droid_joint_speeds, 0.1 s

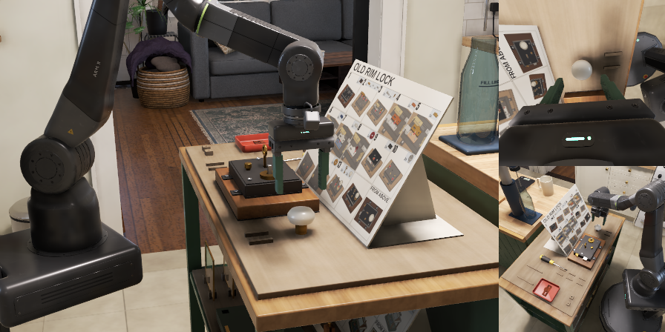R joints 46 32 81 0 67 69, 362 -404 109, 0 0 -100, -91 41 0, 72. Torso joints 365. Base. Camera -429 -1302 542, 57 76 -31, 80 -61 -2

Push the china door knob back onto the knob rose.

[0.01, 0.08, 0.05, 0.00, -0.14, 0.00, 0.35, 0.001, 0.000, 0.000, 0.00]
